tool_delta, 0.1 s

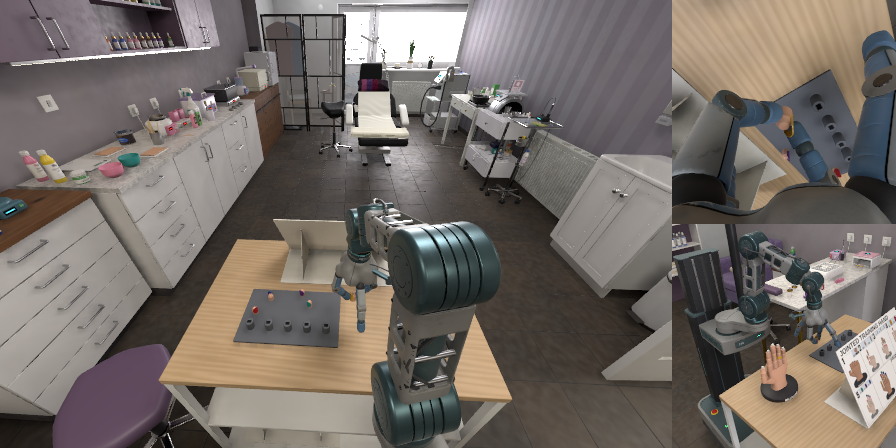R 49 599 471, -5 100 3, -99 -5 -16, 11, tips 0 -15 155, 102 0 154, 0 15 156, -102 0 153. Base. Camera 752, 0 59 81, 100 0 0

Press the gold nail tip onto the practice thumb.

R513453456504501544489t500523485i495500502m500462470r505500502 B500500500
